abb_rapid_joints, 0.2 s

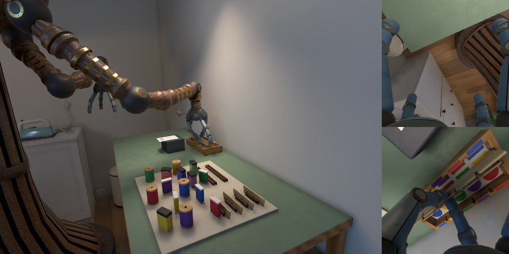R joints 45 43 -61 75 35 -96 33, 753 -375 75, 3 -3 -100, 94 -33 4, 0, tips 0 -8 178, 138 0 161, 0 9 179, -140 0 160. L joints -85 57 95 137 -64 -110 41, 447 139 252, 0 0 -100, 0 -100 0, 195, tips 0 110 179, 110 0 179, 0 -110 179, -110 0 179. Torso joints 457. Base. Camera -55 -1157 409, 67 70 -24, 71 -70 -5
T_ROB_R: MoveAbsJ [44.6,43.1,-61.3,74.9,35.0,-96.0,33.2], vmax, fine, tool0;
T_ROB_R: g_MoveTo 0.0;
T_ROB_R: Set_thumb [0.0,-7.7,177.5];
T_ROB_R: Set_index [138.4,0.0,161.4];
T_ROB_R: Set_middle [0.1,8.8,178.9];
T_ROB_R: Set_ring [-140.0,0.0,160.5];
T_ROB_L: MoveAbsJ [-84.9,57.5,94.7,136.9,-63.5,-110.1,41.5], vmax, fine, tool0;
T_ROB_L: g_MoveTo 195.4;
T_ROB_L: Set_thumb [0.0,109.7,178.9];
T_ROB_L: Set_index [109.8,0.0,178.8];
T_ROB_L: Set_middle [0.0,-109.8,178.8];
T_ROB_L: Set_ring [-109.8,0.0,178.8];
Set_torso [456.7];
Set_base [0.0,0.0,0.0];

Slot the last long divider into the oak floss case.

T_ROB_R: MoveAbsJ [45.2,42.0,-62.6,75.9,32.2,-94.7,33.9], vmax, fine, tool0;
T_ROB_R: Set_thumb [0.0,16.1,159.8];
T_ROB_R: Set_index [139.8,0.0,160.2];
T_ROB_R: Set_middle [0.1,-28.4,148.5];
T_ROB_R: Set_ring [-140.3,0.0,159.9];
